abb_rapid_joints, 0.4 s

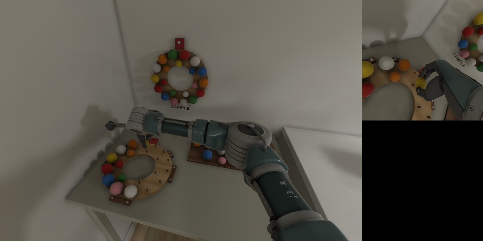R joints 84 11 -89 75 49 -74 70, 663 81 75, 0 0 -100, 100 -1 0, 24, tips 15 27 124, 24 66 125, 6 66 125, -10 42 56, -22 42 51. Torso joints 671. Base. Head -7 36. Camera 142 -12 559, 81 -10 -58, -13 -99 0
MoveAbsJ [83.6,11.0,-89.1,74.9,49.1,-73.5,70.4], vmax, fine, tool0;
g_MoveTo 24.3;
Set_thumb [15.2,26.8,123.6];
Set_index [24.2,66.4,125.0];
Set_middle [6.4,65.8,124.7];
Set_ring [-9.9,42.4,56.1];
Set_little [-21.9,41.7,51.1];
Set_torso [671.4];
Set_base [0.0,0.0,0.0];
Set_head [-7.4,35.5];

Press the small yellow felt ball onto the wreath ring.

MoveAbsJ [82.3,10.9,-89.5,74.5,47.9,-72.5,70.9], vmax, fine, tool0;
g_MoveTo 8.6;
Set_thumb [17.2,51.3,115.6];
Set_index [22.2,53.4,120.5];
Set_middle [5.4,53.8,120.2];
Set_ring [-10.0,42.6,55.9];
Set_little [-21.4,41.3,51.3];
Set_base [-0.1,0.0,0.0];
